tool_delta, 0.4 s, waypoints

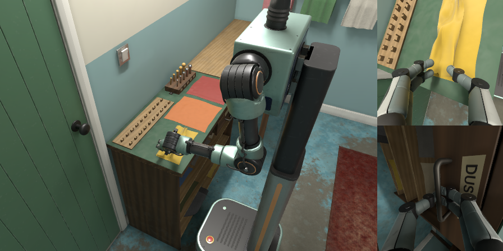R 287 1125 1393, -69 64 34, -58 -77 29, 0, tips 0 -7 144, 12 0 143, -12 0 143. L -95 972 943, -15 79 59, 91 35 -23, 24, tips 0 22 145, 12 -20 146, -12 -20 147. Base. Camera 1828, 0 66 75, 100 -1 0

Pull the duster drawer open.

R500483474500500500500t500525484i500486492m500486492 L499500499500500500501t500500500i500499500m500500500 B500500500
